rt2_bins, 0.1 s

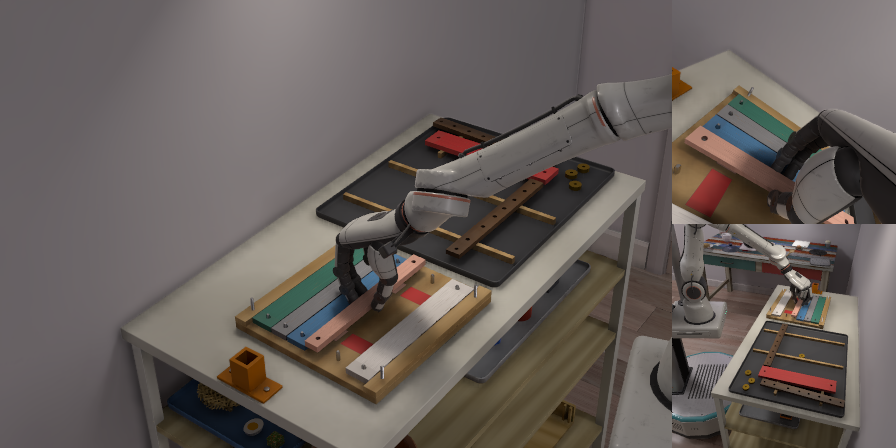R 629 46 50, 3 0 -100, 93 -35 3, 23, tips 20 43 176, 34 87 178, 8 88 177, -15 61 80, -31 60 72. Base. Camera 121 1349 1132, 33 -77 -55, -93 -37 -4

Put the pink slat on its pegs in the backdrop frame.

0 128 128 128 128 128 128 239 127 123 130 128 131 129 128 130 129 128 128 128 128 128 128 128 128 128
